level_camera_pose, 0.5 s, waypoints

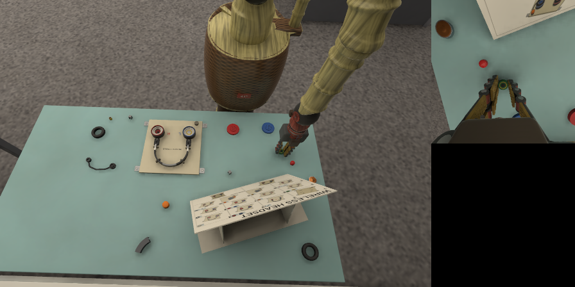R 307 866 424, 0 100 0, -100 0 2, 23. Base. Camera 887, 2 88 47, 100 -2 0
R577717356500600500400500502023 B500500500

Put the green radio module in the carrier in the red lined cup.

R570702357500600500400500502000
